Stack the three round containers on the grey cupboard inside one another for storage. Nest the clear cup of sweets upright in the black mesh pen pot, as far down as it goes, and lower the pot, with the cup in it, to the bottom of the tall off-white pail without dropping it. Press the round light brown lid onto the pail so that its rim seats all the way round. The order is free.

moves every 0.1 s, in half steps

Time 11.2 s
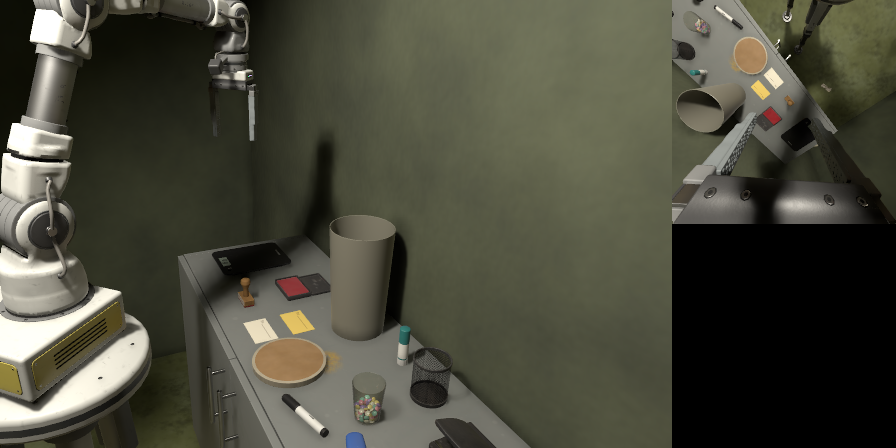C523 R446574548500600500405500532080e397503479

hold
R505506495500496500500
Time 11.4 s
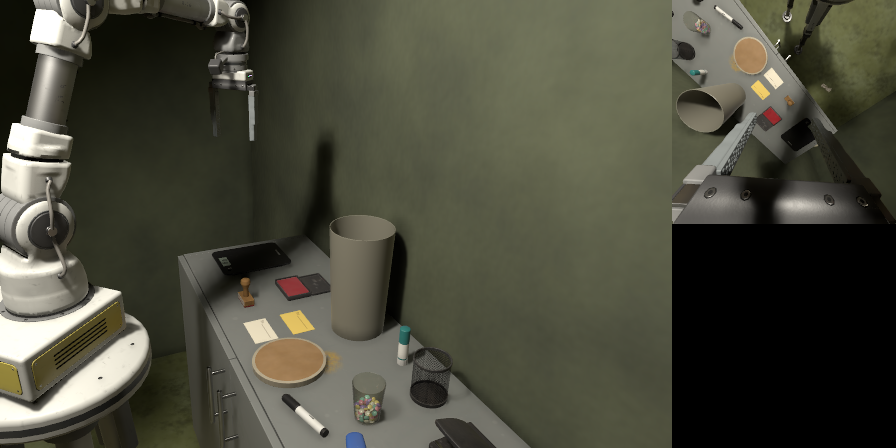C523 R446574548500600500405500532080e397503479

R513518485498492499500
R530538467496484499500
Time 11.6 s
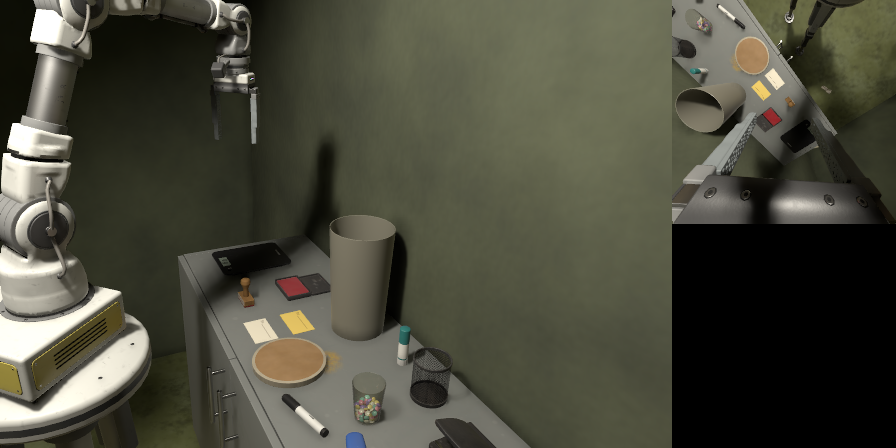C523 R447576546500600499404500528080e397503478

R548560447497472497500
R563578430495464496500
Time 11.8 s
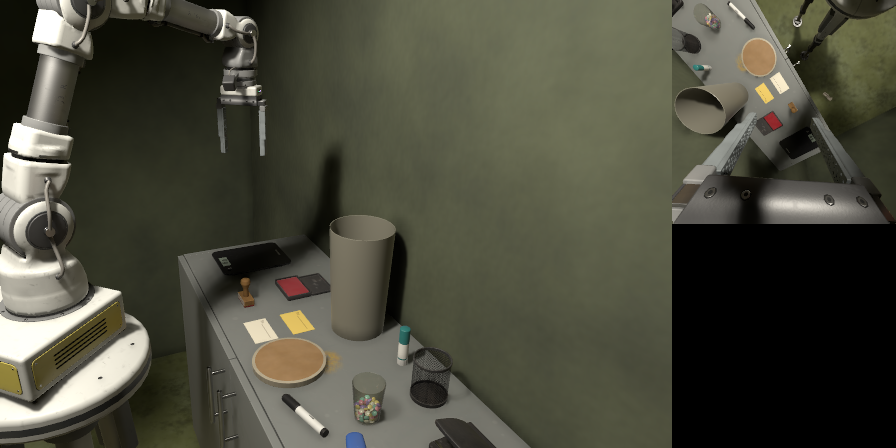C523 R453583540501600498402502517080e398503478

R568588421495460496460
R573594419492456498460
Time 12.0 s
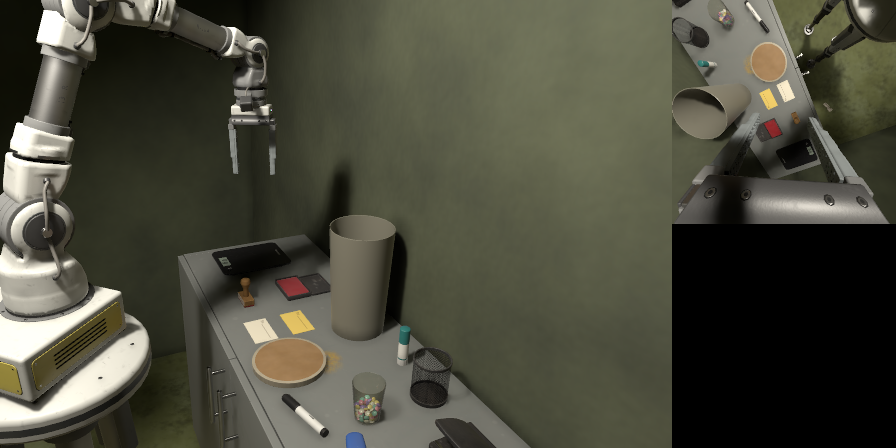C523 R458590534502600497400503507070e400504477

R573592419493456496460
R573594419493456496460
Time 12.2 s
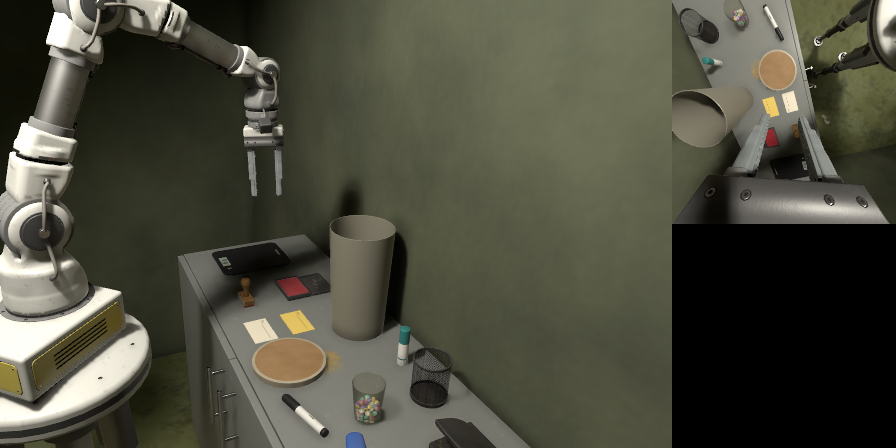C523 R468602524505600494401504487034e404505477

R573594419493456496500
R573594419493456496500
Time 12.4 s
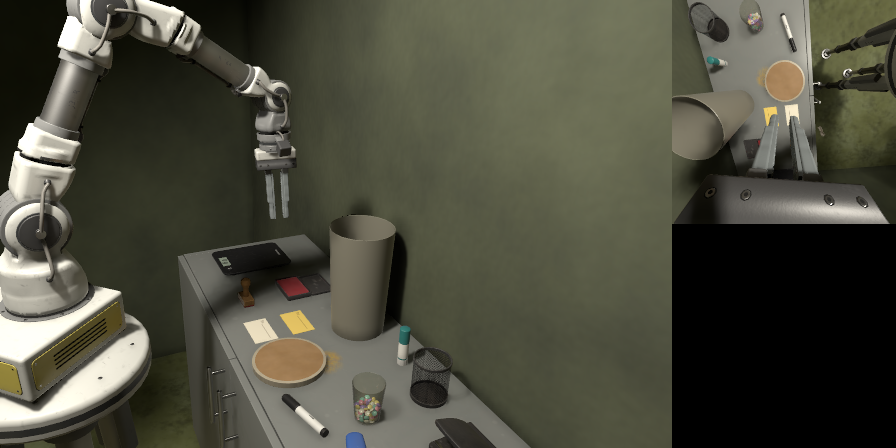C523 R475612516507599492404504472016e409506477

R573594419493456496500
R571592418493456496500
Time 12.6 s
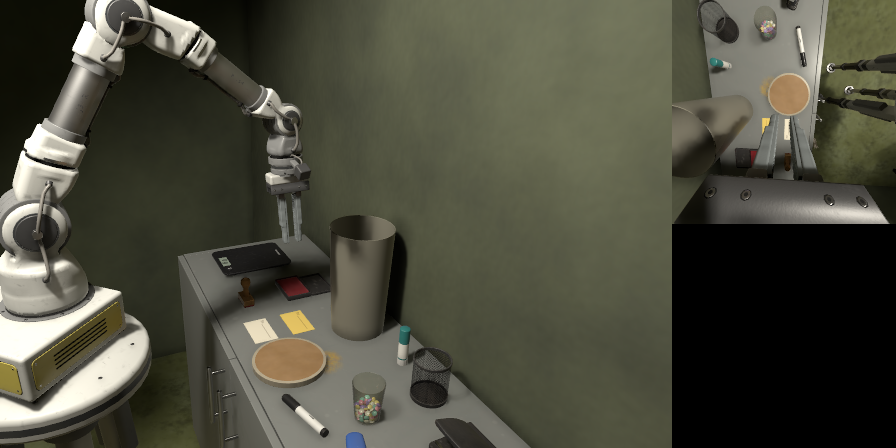C523 R481619510508599492408504461016e415509478

R572592421493456496500
R573594419495454496500
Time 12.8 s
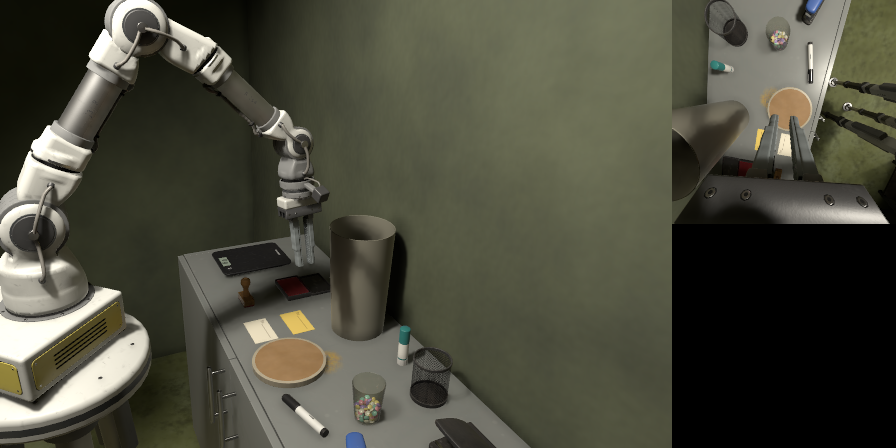C523 R490631499511599490418504443016e422512477

R573592419495456496500
R573590419493456494500
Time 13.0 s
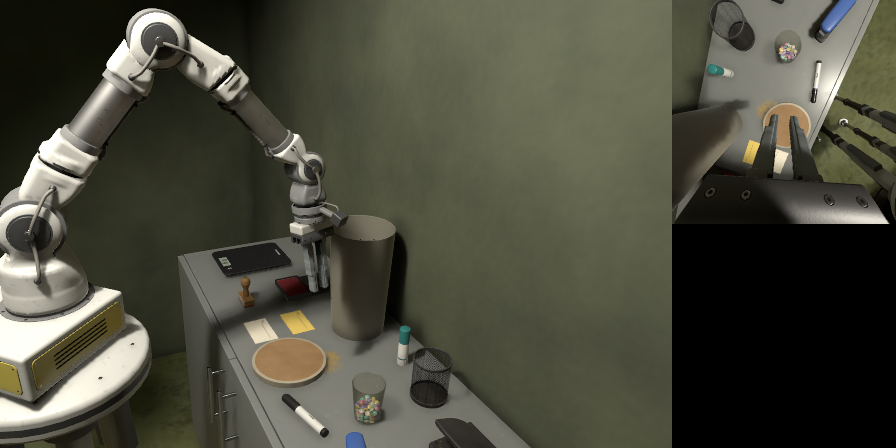C523 R498640491514599491427504431016e430517475

R572592421493456494500
R572594421493456496500
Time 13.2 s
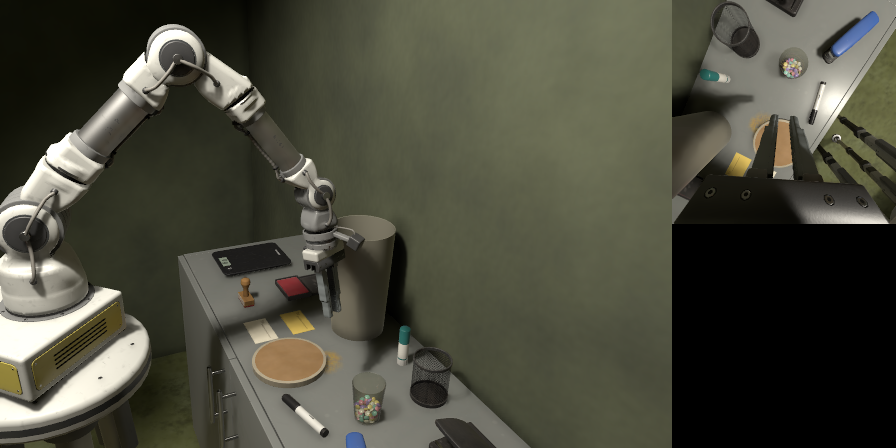C523 R503648485516598491436503423016e438523472

R572592421493458496500
R567584425495460496500
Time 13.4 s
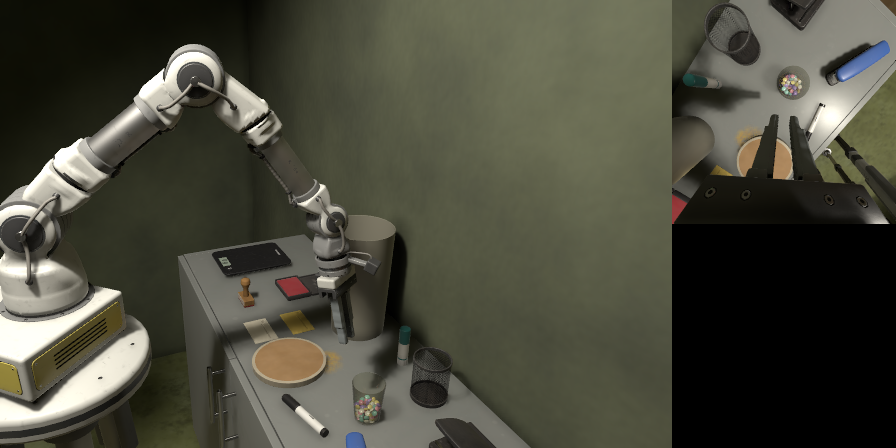C523 R513660475519598491452501412016e446530468

R557572437495466495500
R543552452497474495500
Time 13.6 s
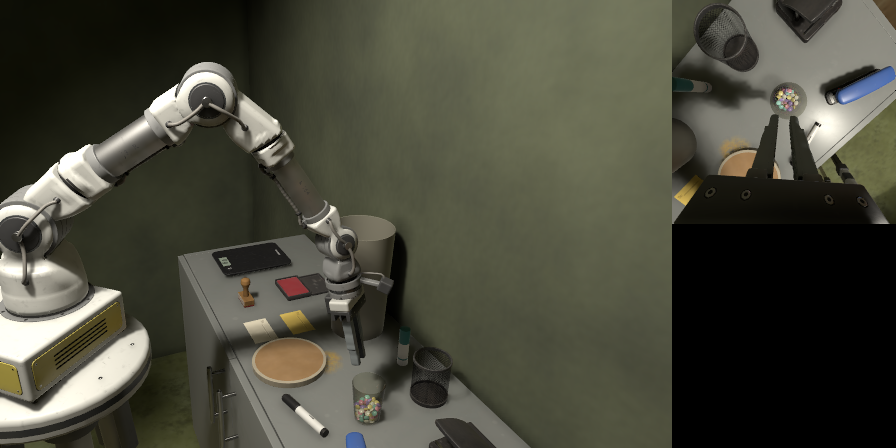C523 R518666469521597492462501408016e452536463

R530536469497482497500
R515518483498490499500
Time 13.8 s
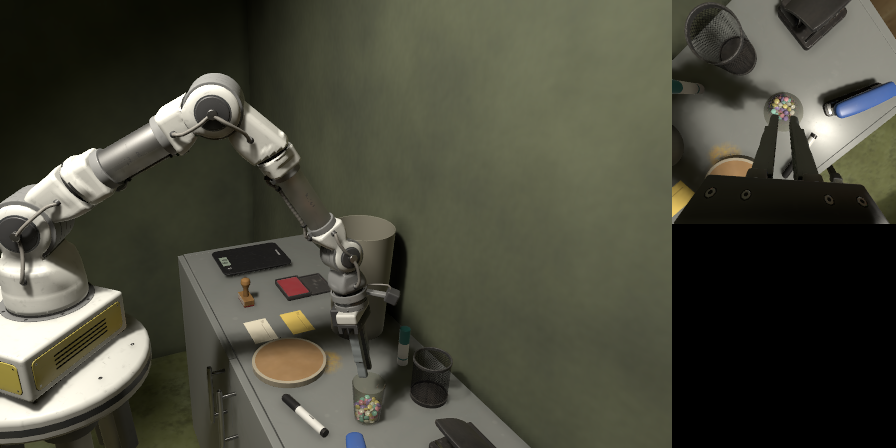C523 R520669466522597492466500406016e455540460

R505506495
hold
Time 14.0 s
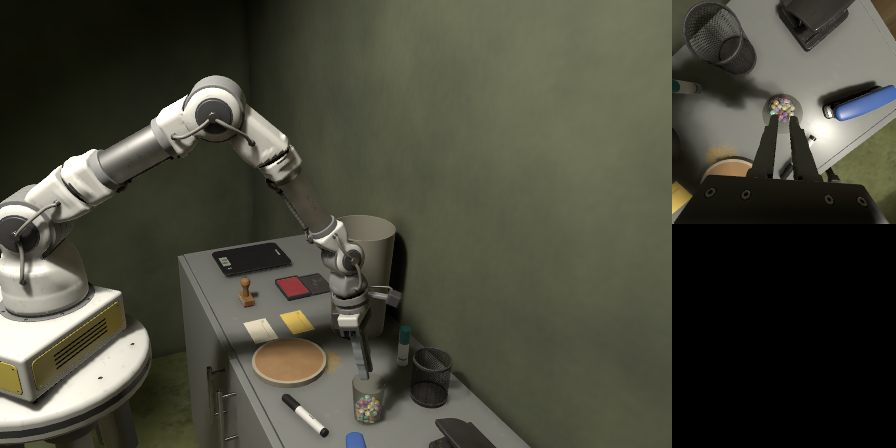C523 R521670466522597492468500405016e455541460

hold
R500500500
R500502500
R500506500
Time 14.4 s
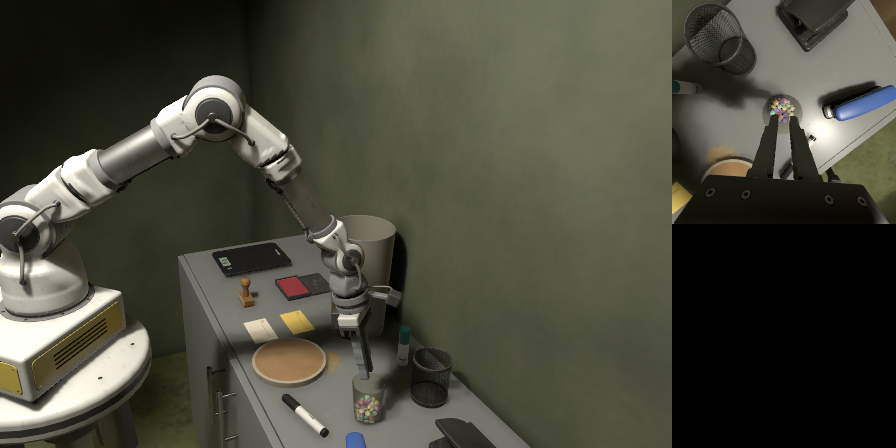C523 R521670466522597492468500405016e455541460

R502514501
R504524499
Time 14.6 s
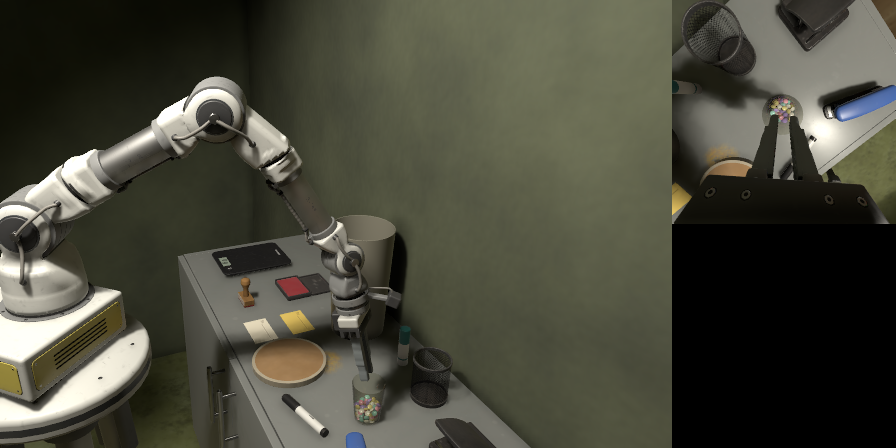C523 R521671466522597492468500405016e456542460

R506534500501500498500
R506538500
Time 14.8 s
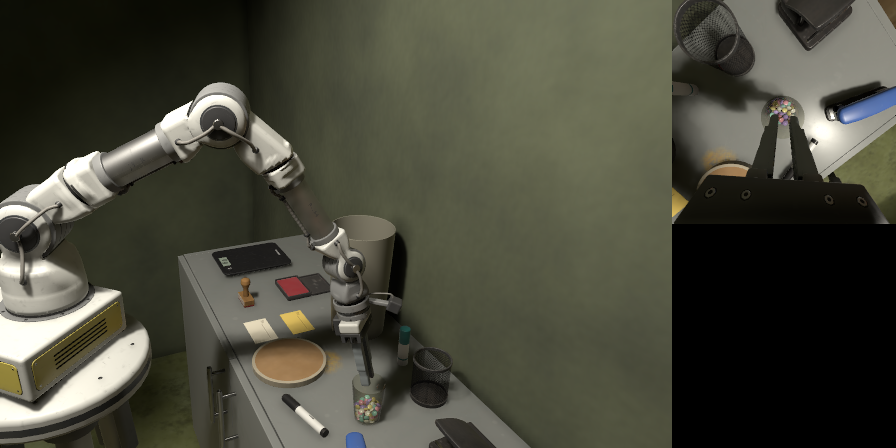C523 R522674466523597492468500405016e457544461

R506538500
R506528500
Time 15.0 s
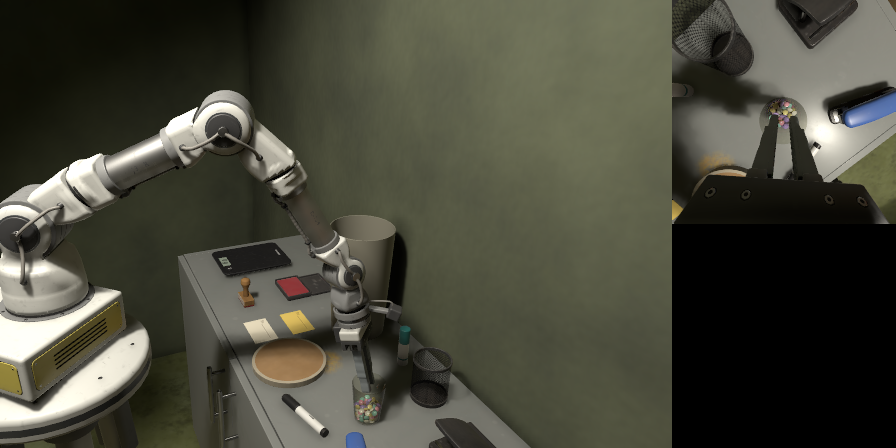C523 R522677466523597493468500405016e459547461

R504516499500500500525
R502508501
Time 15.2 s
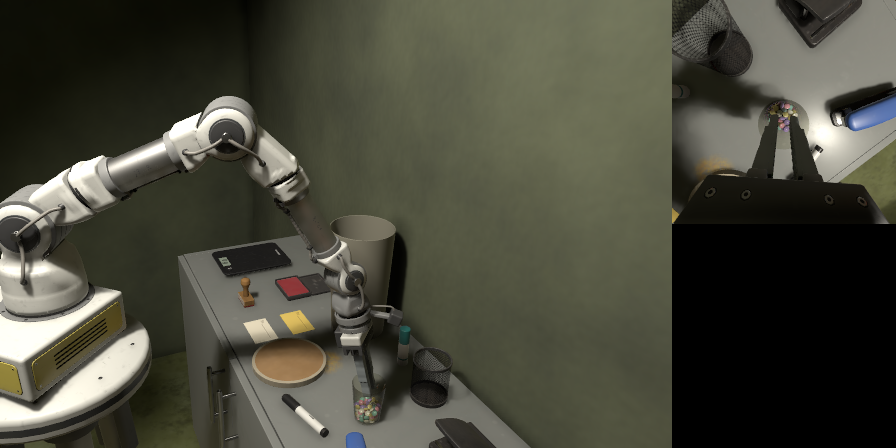C523 R523680466523597492468500405016e460549461

R500506500
hold
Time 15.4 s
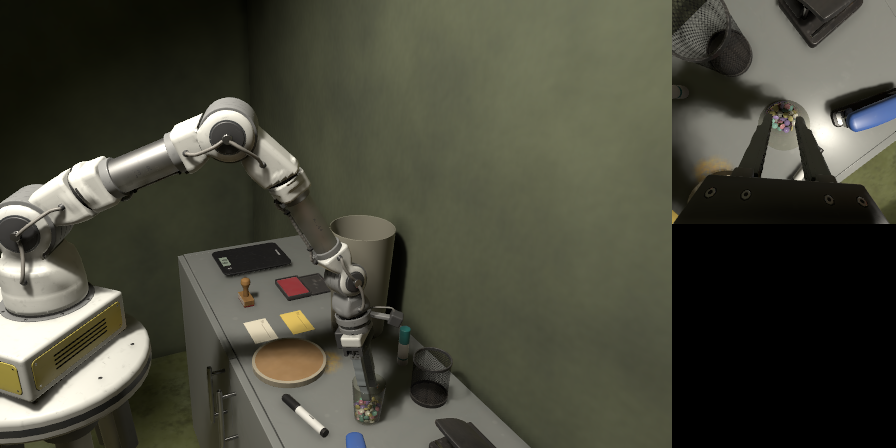C523 R523681466523597492468500405034e460549461

hold
hold
hold
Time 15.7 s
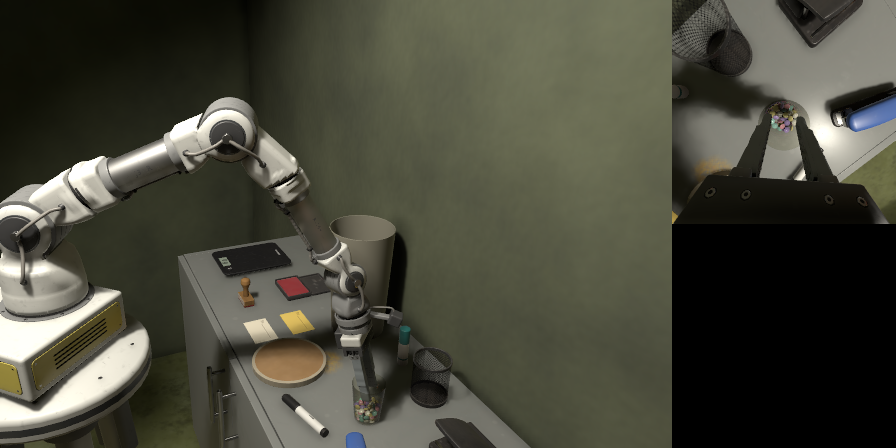C523 R523681466523597492468500405035e460549462

R500488500
R500468500
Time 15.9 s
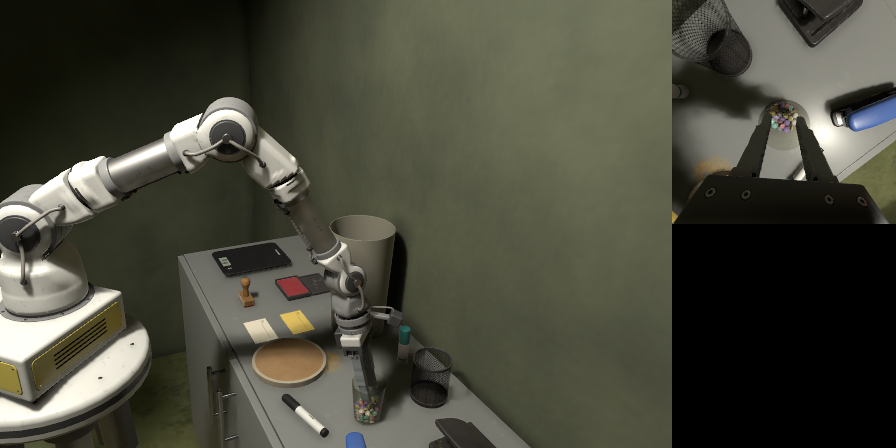C523 R523680466523597492468500405035e459549461

R502434501
R500410500
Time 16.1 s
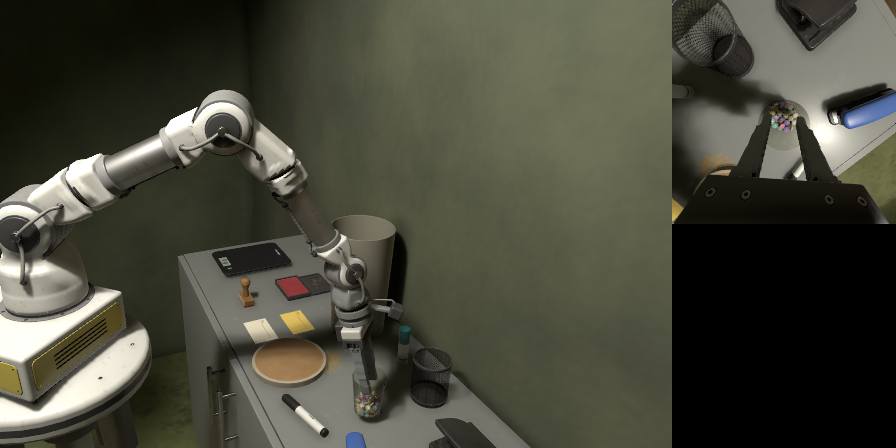C523 R523674466523597492468500405035e457545460

R502400501
R504408501
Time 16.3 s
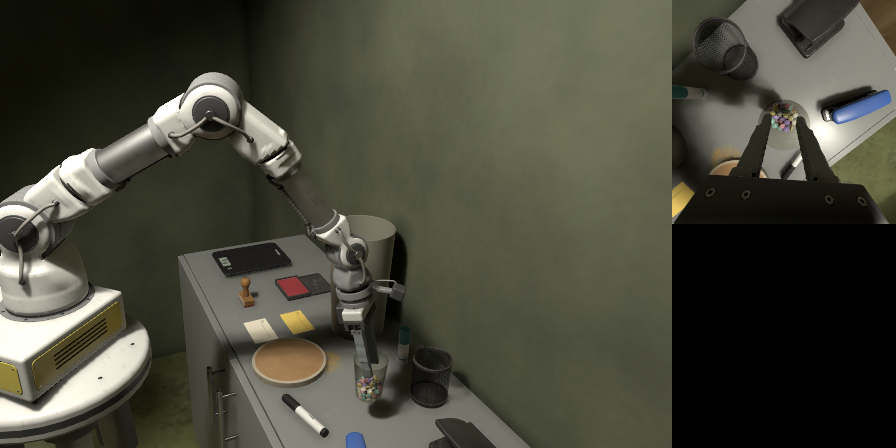C523 R523664466523597492468500405035e453538458

R511432505
R518454509
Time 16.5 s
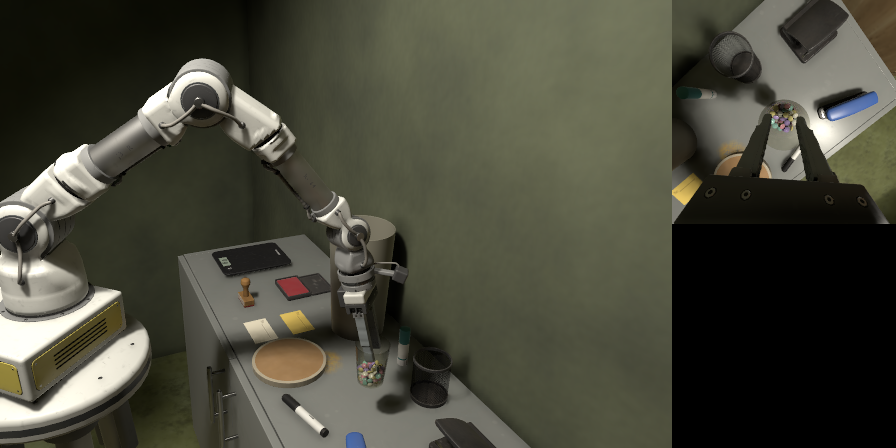C523 R523658466523597492468500405036e451534457

R529478514500498500500
R544492521500496500500
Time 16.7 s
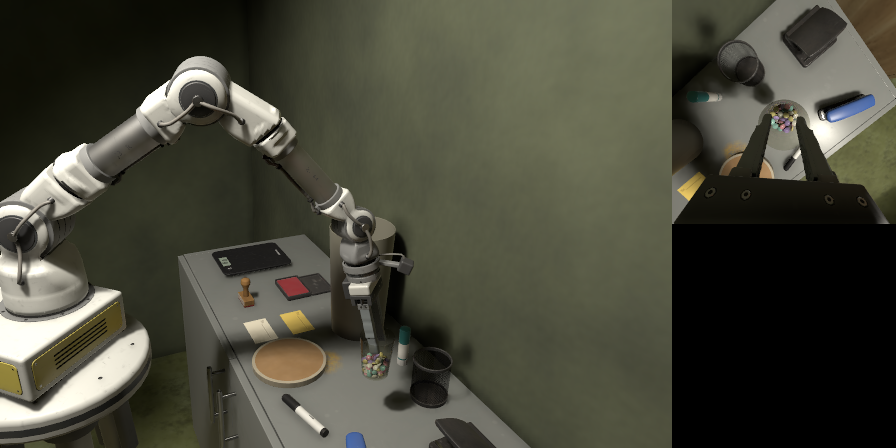C523 R526654467523597493468500405036e451534457

R560500529500496500500
R575498536500496500500
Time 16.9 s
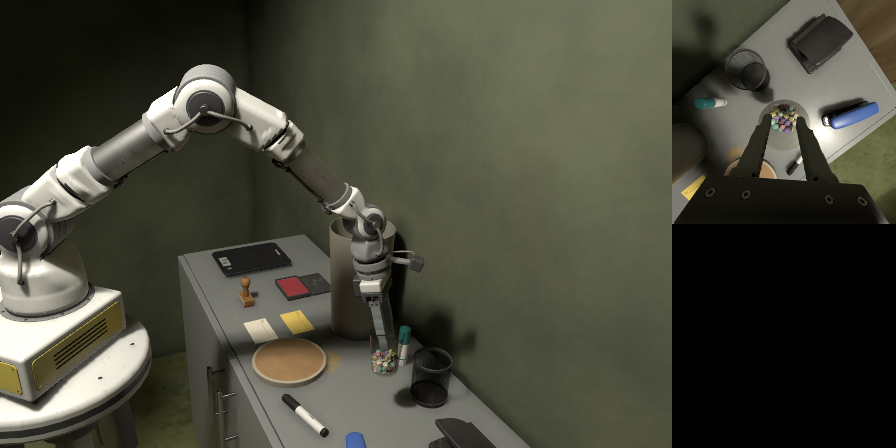C523 R532653470523597493470500405036e454538457

R588498543500494500500
R593498545501494498500
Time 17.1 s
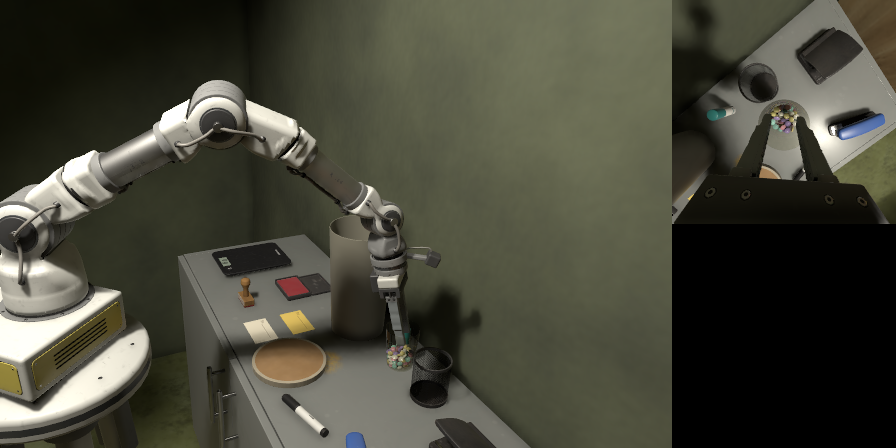C523 R541653475523597493472500404036e458545459

R584498540501494498500
R571496535
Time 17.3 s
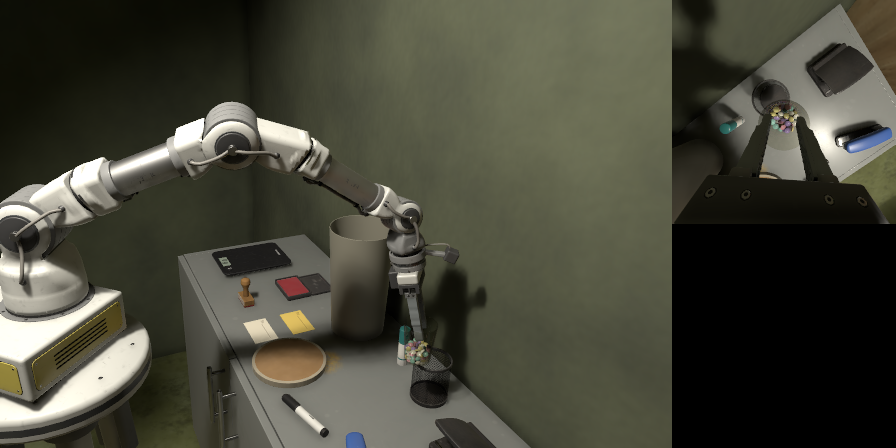C523 R548653478523597494473500404036e462554461

R552496523501496498500
R534498514
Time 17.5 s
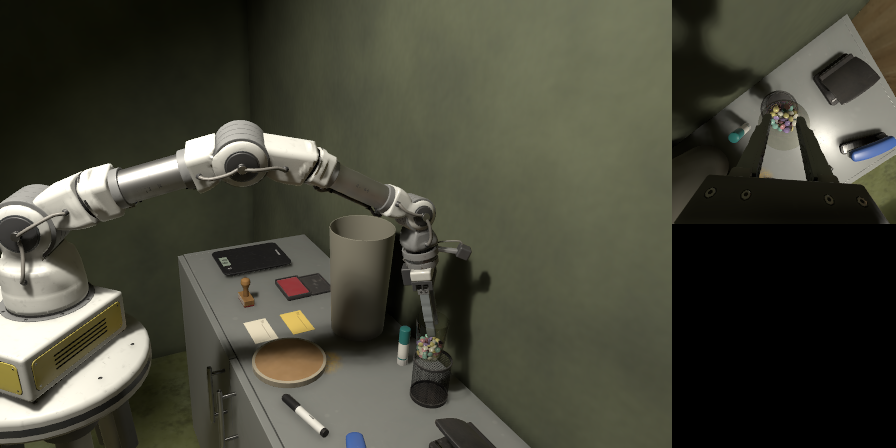C523 R555653482523597494475500403036e464561463

R515498506
R505498504
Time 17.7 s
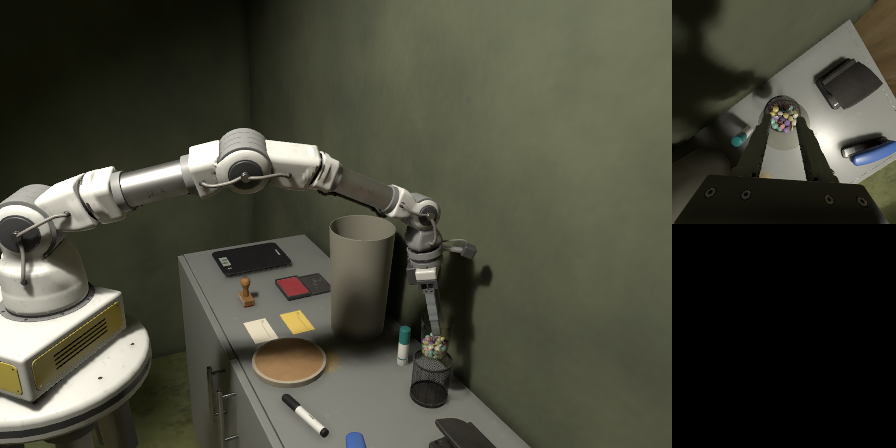C523 R557653483523597495475500403036e465563464

hold
hold
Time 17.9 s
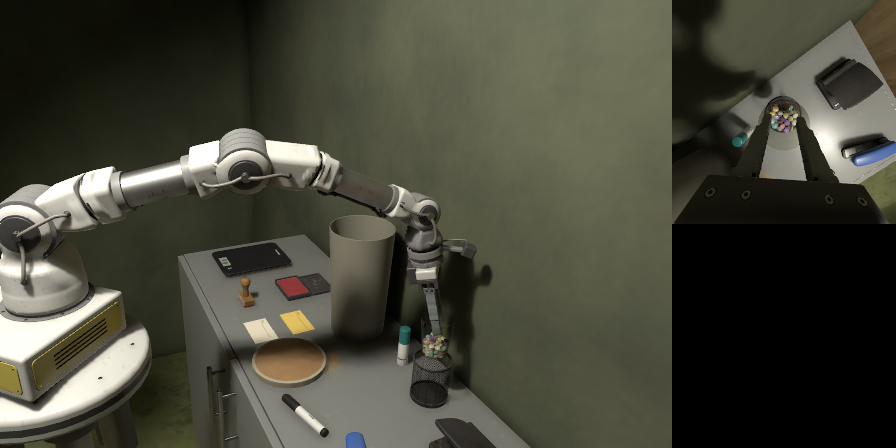C523 R557653483524597495475501403036e465563464

hold
R500506500
R500516500
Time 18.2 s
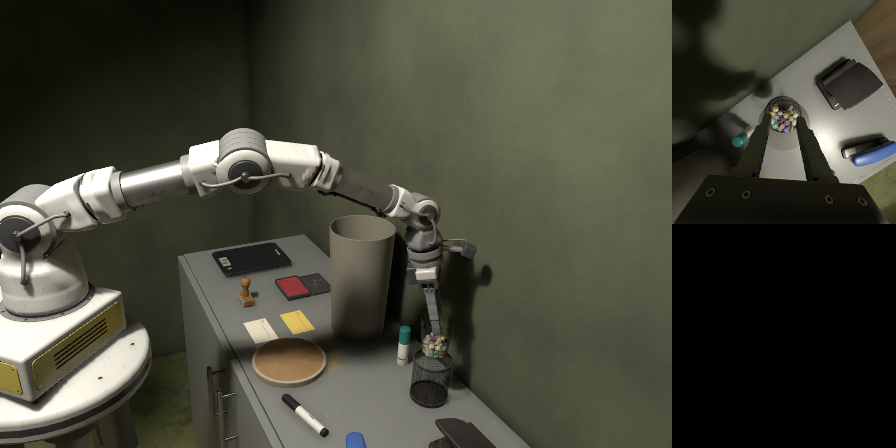C523 R557653483524597495475501403036e465563464

R498532499
R500544500
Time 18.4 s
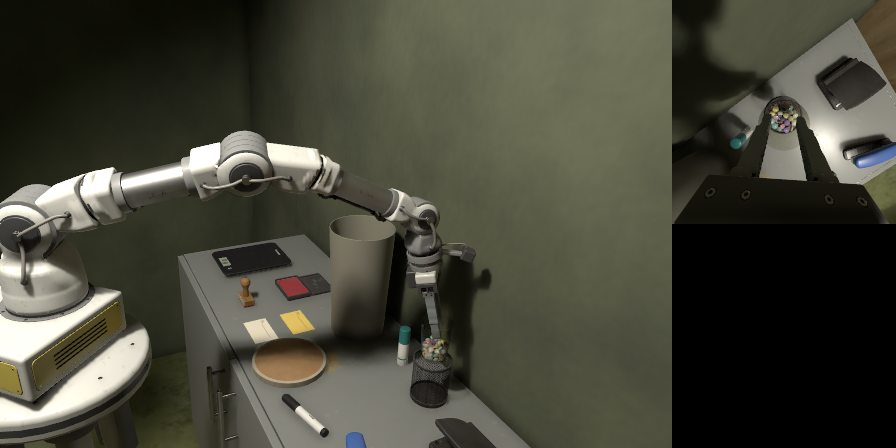C523 R557656483524597495475501403036e465564464

R498562499
R500572500
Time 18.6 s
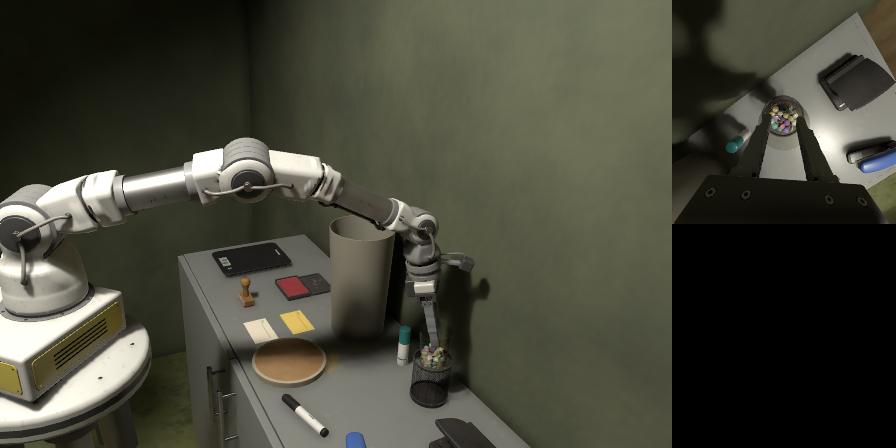C523 R557660483524597495475501403036e466568465

R498576499
R500572500
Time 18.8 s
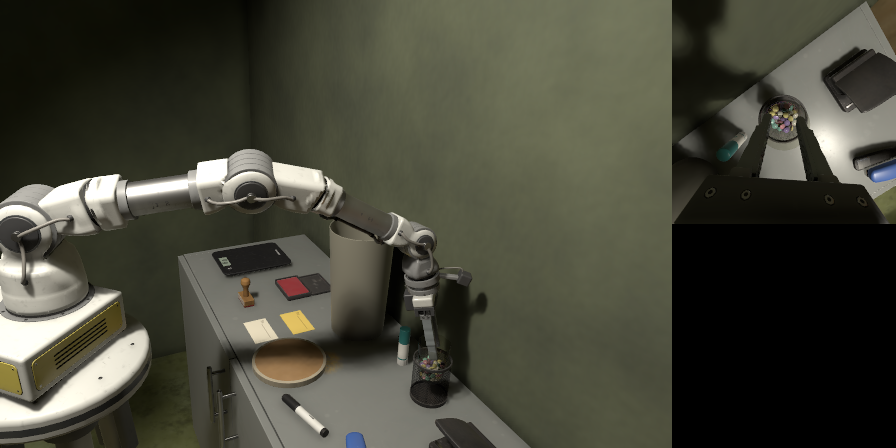C523 R557670483524597495475501403036e467573465

R500558500
R500542500
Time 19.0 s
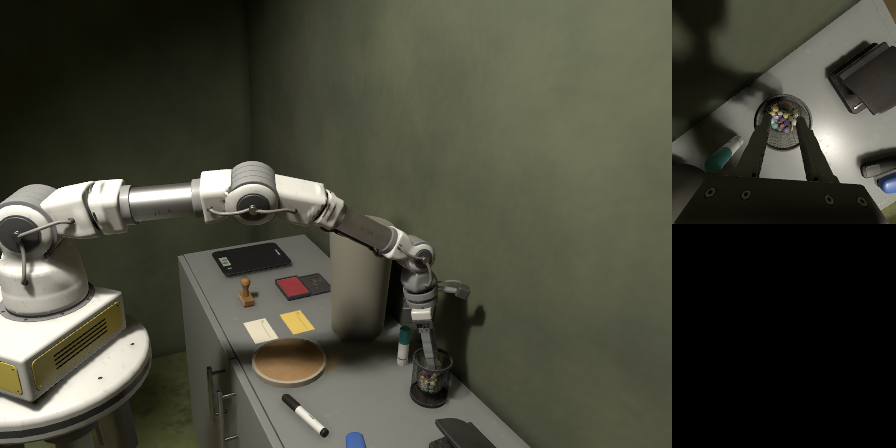C523 R557677483523597494475500403036e468578466

R502522501
R500514500
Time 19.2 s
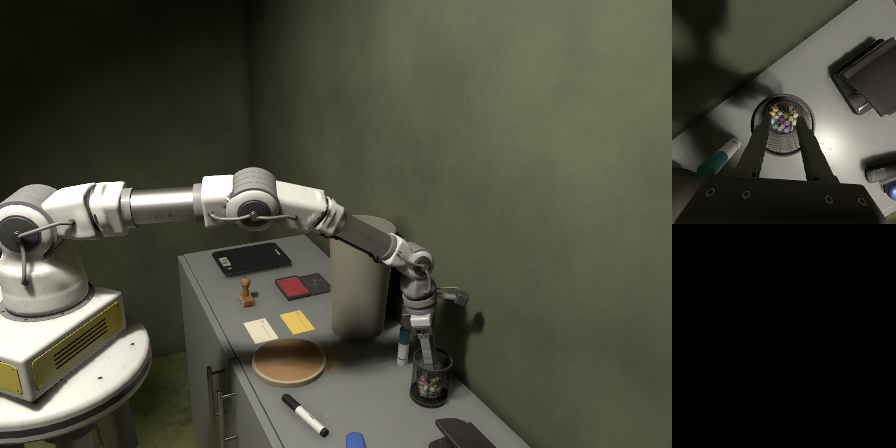C523 R557679483524597494475501403036e468580466

hold
hold
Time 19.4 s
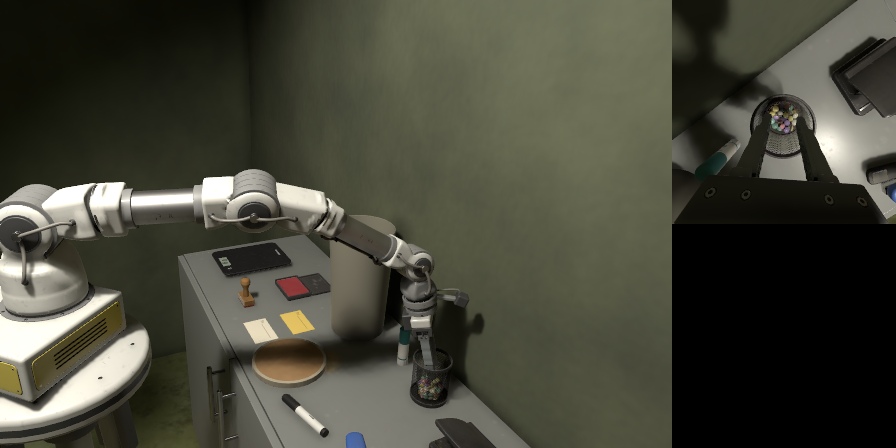C523 R557680483524597495475501403036e468581466

R500502500500500500490
R500502500500500500490
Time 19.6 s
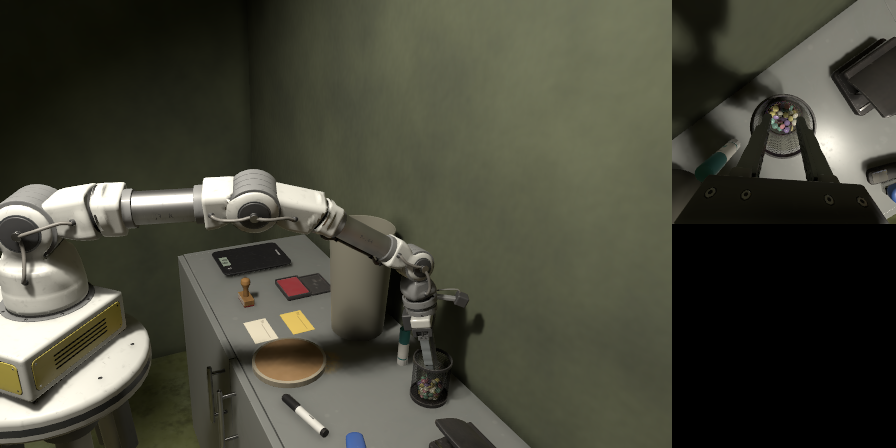C523 R557680483524597495475501403036e468581466

R500502500500500500490
hold
